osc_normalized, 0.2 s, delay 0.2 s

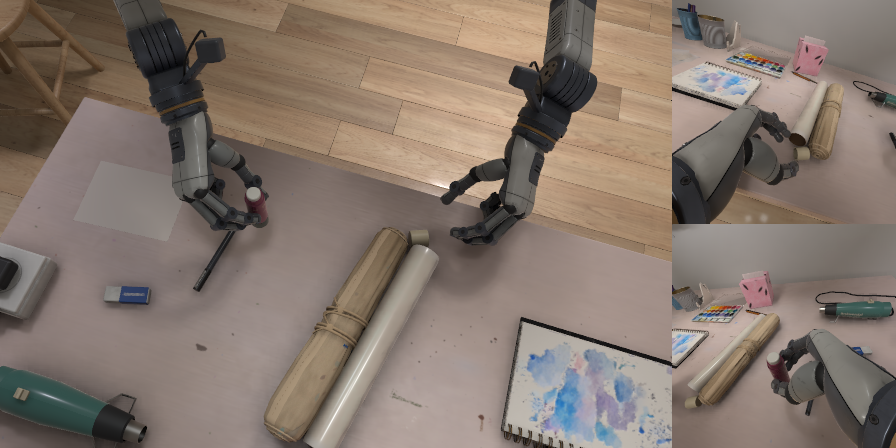R 528 -3 860, 2 72 -69, 100 -4 -1, 19, tips 16 30 124, 24 63 125, 6 63 125, -10 43 56, -22 42 51. L 435 260 811, 38 -65 -66, -87 -50 0, 38, tips 15 -20 125, 23 -73 125, 7 -73 126, -10 -40 66, -22 -39 60. Camera 794 177 1511, -39 -10 -92, -29 96 2

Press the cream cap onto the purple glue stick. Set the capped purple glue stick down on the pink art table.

[0.000, 0.000, 0.000, 0.000, 0.000, 0.000, 0.92, 0.000, 0.000, 0.000, 0.000, 0.000, 0.000, 0.000, 0.000, 0.000, 0.000, 0.000, 0.000, 0.000, 0.000, 0.000, 0.039, -0.060, -0.069, 0.039, 0.019, -0.013, 0.22, 0.000, 0.000, 0.000, 0.000, 0.000, 0.000, 0.000, 0.000, 0.000, 0.000, 0.000, 0.000, 0.000, 0.000, 0.000]
